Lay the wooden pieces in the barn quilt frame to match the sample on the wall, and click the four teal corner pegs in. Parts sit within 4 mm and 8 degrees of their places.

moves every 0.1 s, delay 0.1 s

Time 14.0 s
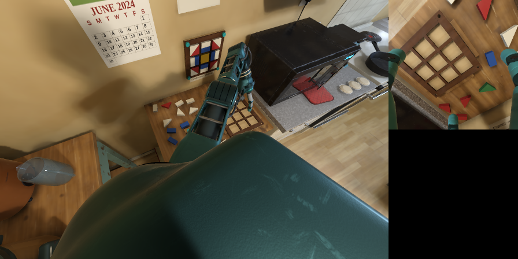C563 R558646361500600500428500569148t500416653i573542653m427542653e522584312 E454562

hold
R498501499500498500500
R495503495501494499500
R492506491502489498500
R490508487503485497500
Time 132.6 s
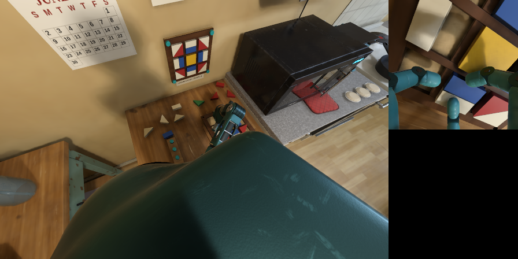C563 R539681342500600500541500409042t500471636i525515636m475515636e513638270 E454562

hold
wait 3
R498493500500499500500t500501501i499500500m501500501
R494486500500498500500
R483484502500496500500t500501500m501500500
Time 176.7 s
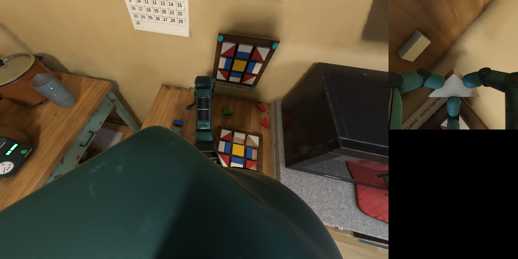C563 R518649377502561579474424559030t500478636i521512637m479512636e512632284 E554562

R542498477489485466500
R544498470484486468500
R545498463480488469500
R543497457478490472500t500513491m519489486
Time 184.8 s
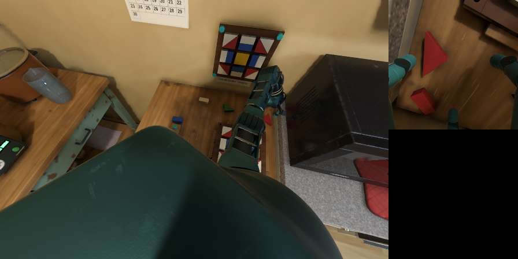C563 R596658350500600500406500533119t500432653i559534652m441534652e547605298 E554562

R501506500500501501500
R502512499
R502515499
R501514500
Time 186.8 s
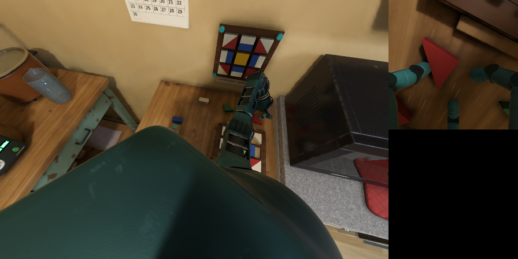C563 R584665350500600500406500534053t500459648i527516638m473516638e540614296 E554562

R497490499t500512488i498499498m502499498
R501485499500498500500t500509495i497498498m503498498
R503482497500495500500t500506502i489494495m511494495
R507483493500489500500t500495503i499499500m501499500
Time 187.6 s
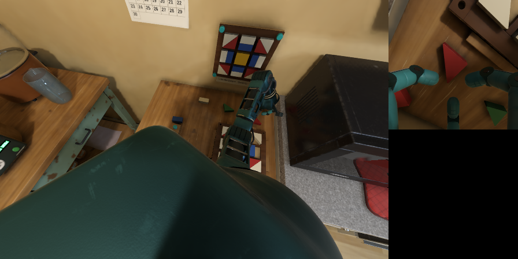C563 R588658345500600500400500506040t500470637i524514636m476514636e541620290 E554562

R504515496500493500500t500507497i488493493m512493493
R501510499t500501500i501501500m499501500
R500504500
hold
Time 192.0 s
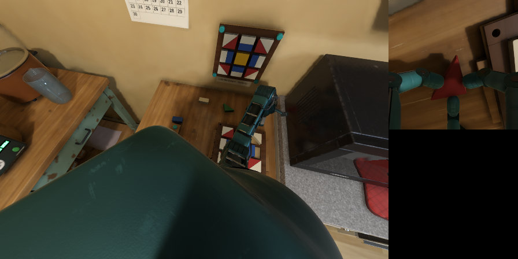C563 R587659342500600500410500456030t500477636i520512636m480512636e540628281 E554562

R489477467500497500500t500509495i488492492m512492492
R486486456500496500500i488492492m512492492
R485494451499496501500t500510494i487491491m513491491
R485502453499496501500i486491490m514491490
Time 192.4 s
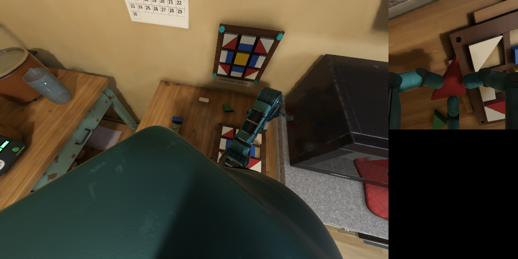C563 R581652323500600501413501451030t500477636i520512636m480512636e537635272 E554562

R487507459499496501500t500511494i486491490m514491490
R490511469t500511493i485490489m515490489
R494512480t500512493i485490489m515490489
R497508491t500511494i486490490m514490490
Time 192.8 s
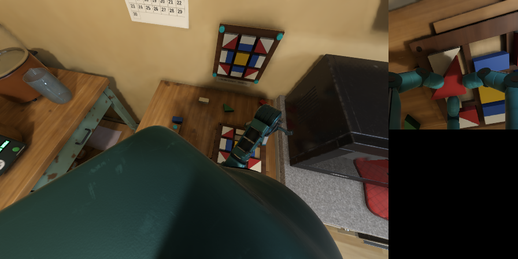C563 R577656312500600501414500449030t500477636i520512636m480512636e532641262 E554562

Ri486490490m514490490
R500501500i486490490m514490490
Ri486490490m514490490
Ri486490490m514490490
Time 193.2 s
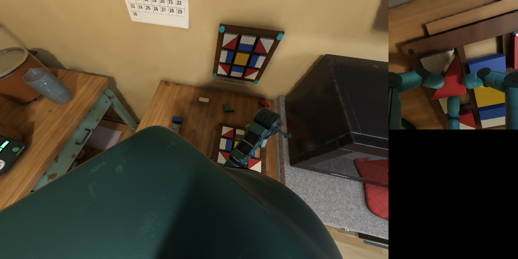C563 R577657311499600500414500449030t500477636i520512636m480512636e532641261 E554562

R500504499501499500500i486490490m514490490
R500507499502499499500i486490490m514490490
R500509499i486490490m514490490
R500508500i486490490m514490490
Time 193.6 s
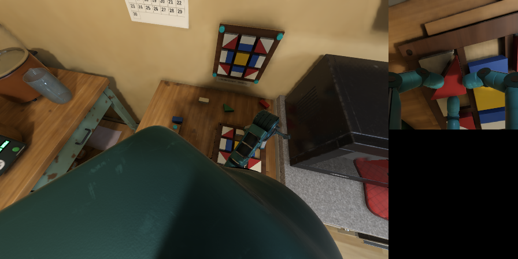C563 R577659311500600502415501448030t500477636i520512636m480512636e530642259 E554562

R501507500i486490490m513490490
R502505501i487490490m513490490
R502505501t500511493i487490490m513490490
R501505500i487490490m513490490
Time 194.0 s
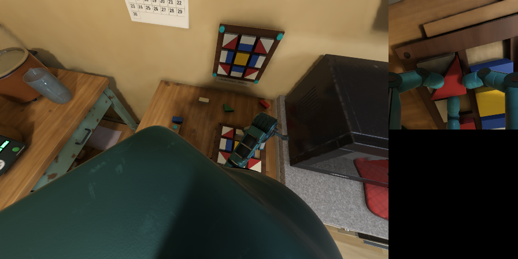C563 R577662311500600502415501448030t500477636i520512636m480512636e530643258 E554562

R500504500i487490490m513489490
Ri487489490m513489490
R499501500i487489490m513489490
Ri487489490m513489490
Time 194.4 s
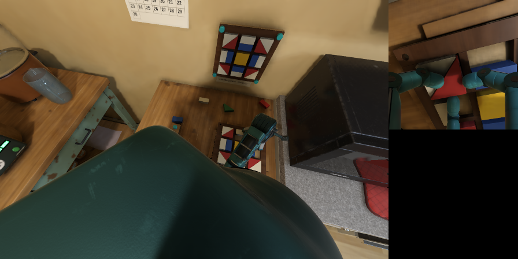C563 R577663311500600502415501448030t500477636i520512636m480512636e529643257 E554562

Ri487489490m513489490
Ri487489490m513489490
Rt500508495i490492493m510492493
Rt500503499i496497498m504497498
Rt500499500i501500500m499500500
Rt500498500i501501500m499501500
Rt500497500i502501500m498501500
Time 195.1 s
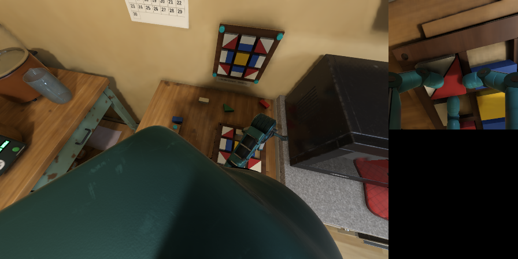C563 R577663311500600502415501448031t500476636i520512636m479512636e529643257 E554562

Rt500496500i504502500m496502500
hold
hold
R500499500
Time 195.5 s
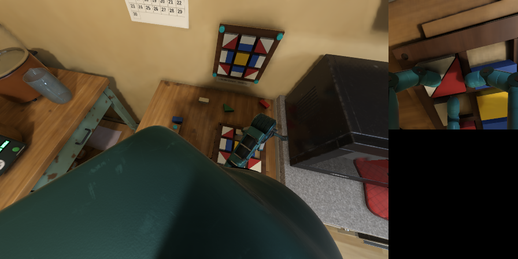C563 R577663311500600502415501448039t500472636i524514636m476514636e529643257 E554562

R498494499
R495488500
R485486507500498500500
R475487515500496500500
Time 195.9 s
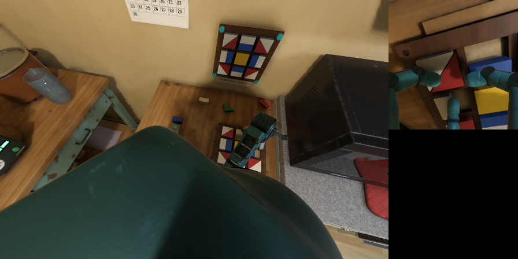C563 R573659313500600502416501446039t500472636i524514636m476514636e529642259 E554562

R466489524500494500500
R461491532500493500500
R458493538499492500500
R457495541499492501500
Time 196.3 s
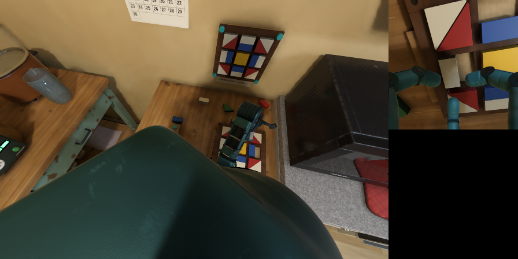C563 R559655324501600502421502439039t500472636i524514636m476514636e525641266 E554562

R457497542500492501500
R457498543500493501500
R458499544500494500500
R458500544500495500500
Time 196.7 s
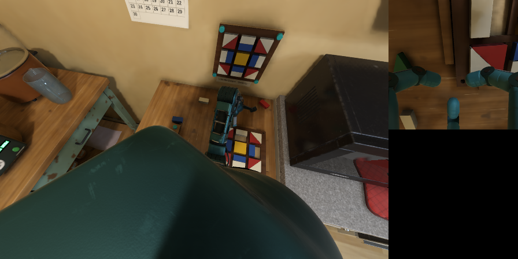C563 R541654342500600500427500431039t500472636i524514636m476514636e519636278 E554562

R459501545500496500500
R460502545501497501500
R461504546501498501500
R462506546
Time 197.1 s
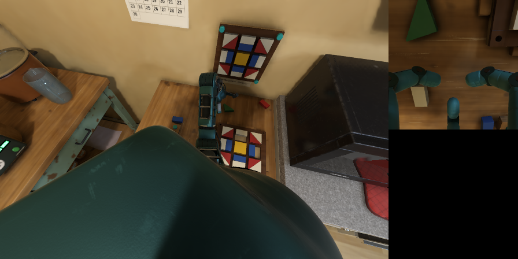C563 R524656361500600500431500428039t500472636i524514636m476514636e512627290 E554562

R466508543
R472510539501500500500
R483512531
R492513521
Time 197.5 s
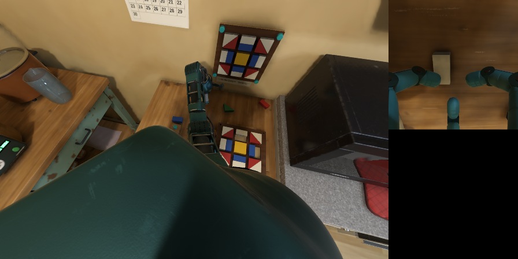C563 R512660377500600499431500428039t500472636i524514636m476514636e506615301 E554562

R498509511
hold
hold
hold
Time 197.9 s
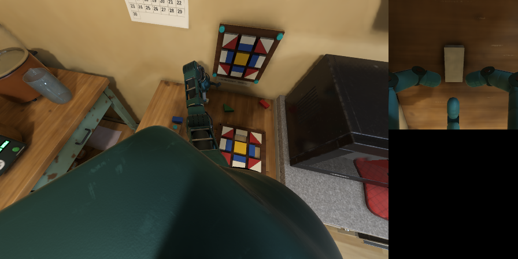C563 R511662381500600500431500428039t500472636i524514636m476514636e505613302 E554562

hold
R501500500
hold
R502500500
hold
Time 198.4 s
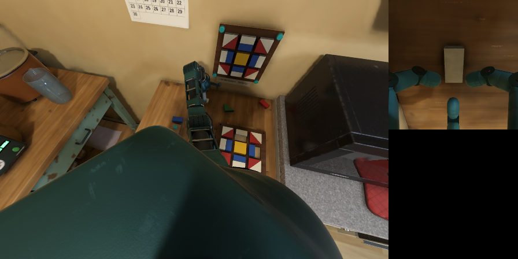C563 R512662380500600500431500428039t500472636i524514636m476514636e505613302 E554562

hold
hold
R500507500
R499513499
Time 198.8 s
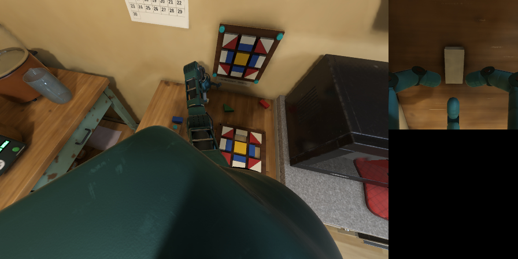C563 R512663381500600501431500428039t500472636i524514636m476514636e506613302 E554562

R499514499
R500509500
R500505500
hold
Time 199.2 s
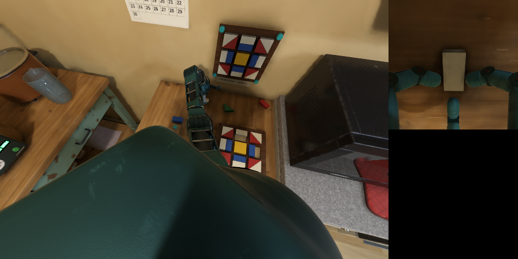C563 R512667380500600500431500428039t500472636i524514636m476514636e506614302 E554562

R500500500
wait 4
R499499500
hold
hold
hold
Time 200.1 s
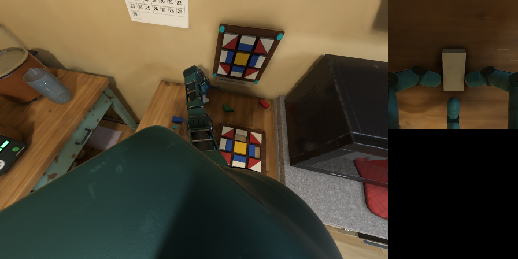C563 R511667380500600501431500428039t500472636i524514636m476514636e505614302 E554562

Rt500506500i496498500m504498500
R500501500
Ri496498500m504498500
Rt500498500i500500501m504498500
Rt500501498i495497497m503498498
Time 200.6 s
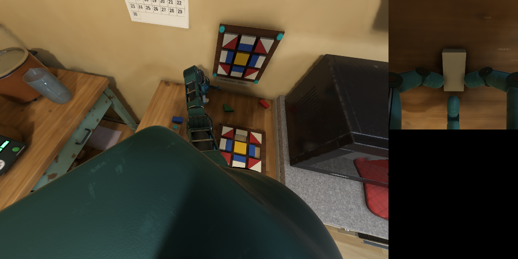C563 R511667381500600501431500428032t500476637i522513637m480512636e505614302 E554562

Rt500508495i487493492m511494493
Rt500516491i480488485m518490486
Rt500517490i478487483m517490487
Rt500518489i477487483m511494493
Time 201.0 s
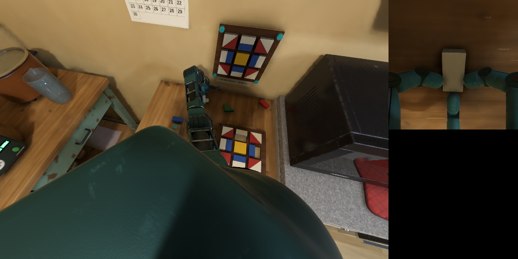C563 R511667381500600501431500428022t500476636i521512636m493504627e505614302 E554562

Rt500517490i478487485m502499502
Rt500515491i481489487m496502506
R500501499499501500500t500512493i484491490m492504507
Rt500509494i488493492m491505506
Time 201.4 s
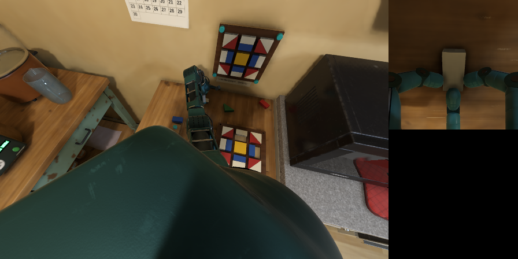C563 R511667381500600501431500428018t500476637i521512637m497502627e505614302 E554562

Rt500507496i491494494m491505505
Rt500505497i493496496m492505504
R500498500t500504498i494497497m494504503
R500492500t500505498i493496496m497501502e500492500
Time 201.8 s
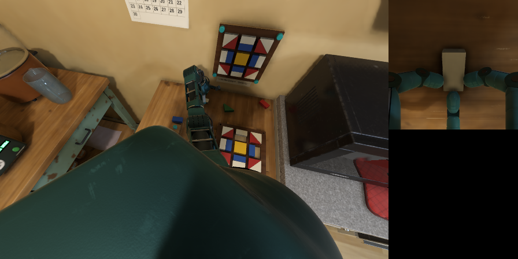C563 R511667380500600500430500428027t500476637i522512637m486508633e505613302 E554562

R500484501t500507496i490495494m502499499e500485500
R500478500t500509495i487493492m506497496e500481500
R500475499t500510494i487492491m506496496e500481500
R500476500e500480500
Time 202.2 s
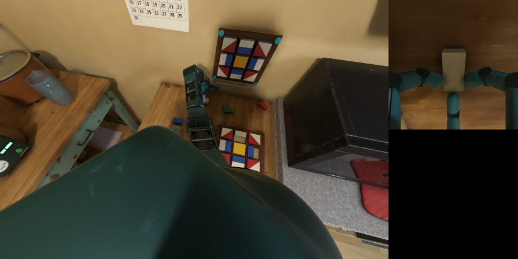C563 R511666380500600500430500428025t500476637i522512637m488507632e505612302 E554562

R500480501m501499499e500480500
R501482500e500481500
R501481500t500509495i488493492m499501501e500481499
R500481500e500481499
